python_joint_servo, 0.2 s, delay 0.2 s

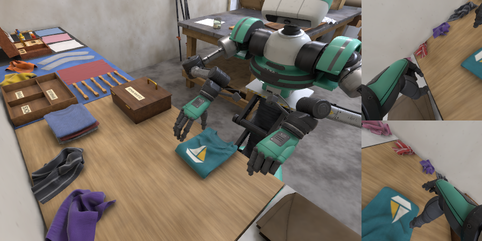R joints 72 23 -62 101 27 -90 60, 582 -25 127, 13 -1 -99, 99 -2 13, 96, tips 15 -12 123, 21 106 124, 4 107 126, -13 106 122, -28 101 104. L joints 65 61 -48 112 52 -68 36, 580 238 163, 17 -1 -98, -97 15 -17, 17, tips 15 -25 124, 15 -70 125, 6 -44 74, -10 -40 66, -21 -39 60. Torso joints 225. Base. Camera 988 370 641, -51 -59 -63, -75 66 0
right.servo_j([1.249, 0.407, -1.077, 1.755, 0.471, -1.574, 1.055])
right.gripper.move(0.096)
right.move_thumb(0.015, -0.012, 0.123)
right.move_index(0.021, 0.106, 0.124)
right.move_middle(0.004, 0.107, 0.126)
right.move_ring(-0.013, 0.106, 0.122)
right.move_little(-0.028, 0.101, 0.104)
left.servo_j([1.139, 1.069, -0.844, 1.952, 0.910, -1.183, 0.634])
left.gripper.move(0.017)
left.move_thumb(0.015, -0.025, 0.124)
left.move_index(0.015, -0.070, 0.125)
left.move_middle(0.006, -0.044, 0.074)
left.move_ring(-0.010, -0.040, 0.066)
left.move_little(-0.021, -0.039, 0.060)
torso.move(0.225)
base.move(0.000, 0.000, 0.000)

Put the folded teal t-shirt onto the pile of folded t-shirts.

right.servo_j([1.267, 0.357, -1.071, 1.666, 0.500, -1.567, 1.028])
right.gripper.move(0.088)
right.move_thumb(0.015, -0.004, 0.124)
right.move_index(0.021, 0.098, 0.125)
right.move_middle(0.004, 0.100, 0.126)
right.move_ring(-0.013, 0.100, 0.122)
right.move_little(-0.028, 0.099, 0.105)
left.move_thumb(0.015, -0.024, 0.124)
left.move_index(0.015, -0.069, 0.125)
